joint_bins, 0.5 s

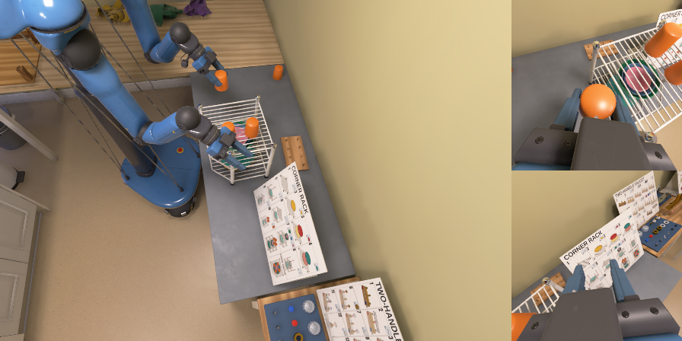R joints 20 9 132 0 -81 0, 563 -393 1208, 81 -30 -50, -34 -94 0, 44. L joints -38 -1 142 -15 -98 13, 435 15 1149, 67 -20 -71, -29 -96 -1, 51. Torso joints 783. Base. Camera 570 -815 1997, 4 44 -90, 100 6 7

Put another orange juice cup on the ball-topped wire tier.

128 128 128 128 128 128 119 118 172 99 166 119 93 112 128 128 128 128
